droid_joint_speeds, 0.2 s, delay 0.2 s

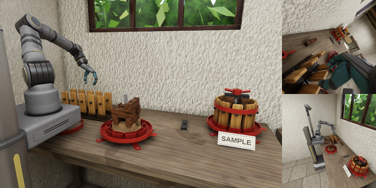R joints -64 39 -59 99 -1 71 93, 441 40 213, -16 3 -99, 5 -100 -4, 43, tips 13 12 104, 19 67 105, 5 67 106. Torso joints 582. Base. Camera -503 -668 444, 90 35 -26, 37 -93 0

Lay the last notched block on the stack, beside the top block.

[0.49, -0.30, 0.18, 0.41, -0.11, -1.31, -0.94, 0.46, 0.000, 0.000, 0.000, 0.000, 0.000, 0.000, 0.000, 0.000, 0.000, 0.000, 0.000, 0.000, 0.00]
